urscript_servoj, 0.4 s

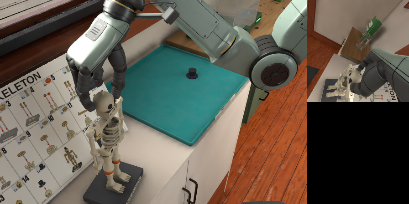R joints -28 20 112 25 -101 -31, 503 334 301, 0 0 -100, 34 94 0, 24, tips 20 26 149, 20 85 150, 8 53 84, -13 48 75. Torso joints 748. Camera 165 718 694, 38 -68 -63, -87 -49 0
servoj([-0.4861, 0.3423, 1.9558, 0.4293, -1.7715, -0.5411])
rq_move(203)
set_thumb([0.020, 0.026, 0.149])
set_index([0.020, 0.085, 0.150])
set_middle([0.008, 0.053, 0.084])
set_ring([-0.013, 0.048, 0.075])
set_torso([0.748])

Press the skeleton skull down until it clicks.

servoj([-0.4861, 0.3451, 1.9593, 0.4300, -1.7767, -0.5385])
rq_move(236)
set_thumb([0.020, 0.038, 0.147])
set_index([0.021, 0.074, 0.148])
set_middle([0.008, 0.053, 0.078])
set_ring([-0.013, 0.049, 0.071])
